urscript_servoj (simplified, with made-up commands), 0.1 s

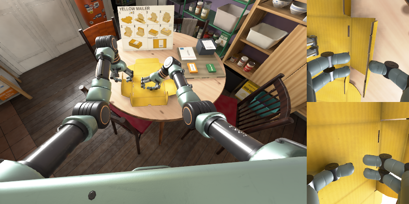R joints 45 -9 44 34 -84 -85, 629 8 782, 1 65 -76, 0 76 65, 12, tips 0 -14 127, 12 15 130, -12 15 130. L joints 50 -9 58 2 -107 -83, 635 126 851, -1 -14 -99, 1 99 -14, 27, tips 0 25 129, 12 -19 131, -12 -19 130. Torso joints 647. Base. Camera 118 -5 1395, 55 -4 -84, -8 -100 0
right: servoj([0.7860, -0.1646, 0.7615, 0.5908, -1.4703, -1.4887])
right: rq_move(230)
right: set_thumb([0.000, -0.014, 0.127])
right: set_index([0.012, 0.015, 0.130])
right: set_middle([-0.012, 0.015, 0.130])
left: servoj([0.8642, -0.1543, 1.0145, 0.0423, -1.8757, -1.4463])
left: rq_move(201)
left: set_thumb([0.000, 0.025, 0.129])
left: set_index([0.012, -0.019, 0.131])
left: set_middle([-0.012, -0.019, 0.130])
set_torso([0.647])
set_base([0.000, 0.000, 0.0000])

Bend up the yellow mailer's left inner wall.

right: servoj([0.8035, -0.1515, 0.6733, 0.6342, -1.4294, -1.5398])
right: rq_move(202)
right: set_thumb([0.000, -0.028, 0.133])
right: set_middle([-0.012, 0.016, 0.130])
left: servoj([0.8835, -0.1359, 1.0231, 0.0578, -1.9062, -1.4522])
left: rq_move(205)
left: set_thumb([0.000, 0.023, 0.128])
left: set_index([0.012, -0.019, 0.130])
set_torso([0.646])
